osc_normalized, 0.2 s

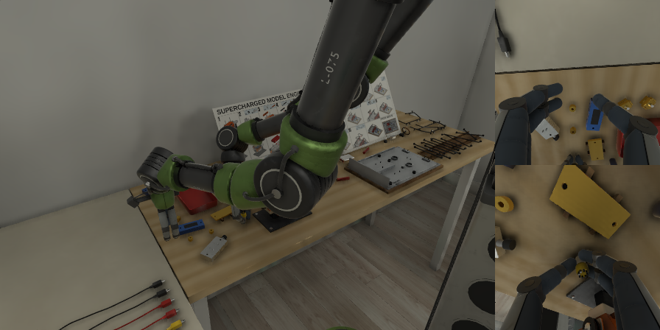R 464 12 799, -16 -8 -98, 42 -91 1, 3, tips 0 -9 145, 12 10 146, -12 12 146. L 565 206 842, 0 0 -100, 87 -49 0, 42, tips 0 30 145, 12 -29 146, -12 -29 147. Base. Camera -36 601 1421, 55 -68 -50, -79 -61 -3

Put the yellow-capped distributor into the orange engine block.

[0.001, 0.006, 0.032, 0.000, 0.000, 0.000, 1.00, 0.000, 0.000, 0.000, 0.000, 0.000, 0.000, 0.000, 0.000, 0.000, 0.012, -0.195, 0.000, 0.000, 0.000, 0.000, 0.34, 0.000, 0.000, 0.000, 0.000, 0.000, 0.000, 0.000, 0.000, 0.000, 0.000, 0.000, 0.000]
